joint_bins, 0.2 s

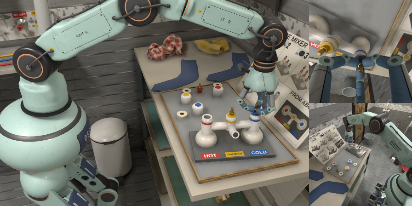R joints 8 51 51 1 70 -6, 646 -89 133, 0 0 -100, 100 -4 -1, 9, tips 0 -12 132, 11 6 132, -11 6 132. Torso joints 280. Base. Camera 366 -806 645, -4 84 -54, 100 1 -6

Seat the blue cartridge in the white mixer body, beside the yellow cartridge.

128 129 129 128 126 128 0 128 128 128 128 128 128 128 128 128 128 128 128 128
